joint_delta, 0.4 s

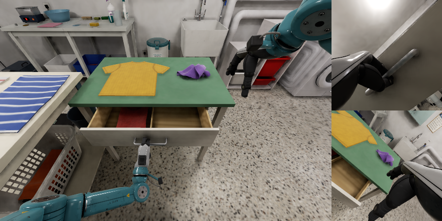R joints 99 51 -61 117 -112 98 -122, 522 -222 1068, 0 0 -100, 100 0 0, 96, tips 15 -12 123, 21 106 124, 4 106 125. L joints 35 20 -86 75 -82 -79 124, 520 93 715, 91 0 -42, -42 0 -91, 0, tips 15 -41 123, 20 -49 124, 5 -47 123. Torso joints 234. Base. Head 0 46. Camera 180 0 1289, 70 0 -72, 0 -100 0

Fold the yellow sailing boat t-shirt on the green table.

R499501500500500499500500 L548461525408518559542500t504476489i500517492m500504498 B500500500
